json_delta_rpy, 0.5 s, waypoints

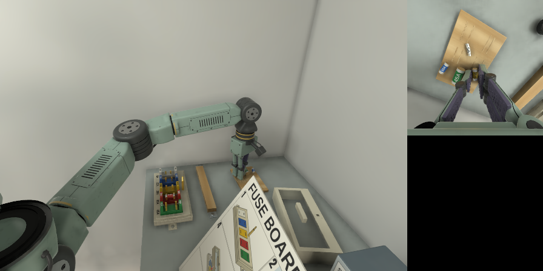R 838 113 30, -1 0 -100, -100 -7 1, 14. Base. Camera 336 -334 524, 53 71 -46, 81 -59 2

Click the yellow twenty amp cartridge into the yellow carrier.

{"arm": {"position": {"x": 0.1, "y": -0.5, "z": 0.2}, "grip": 0.00}, "base": {"forward": -0.7, "left": 0.0, "turn_left": 0.0}}
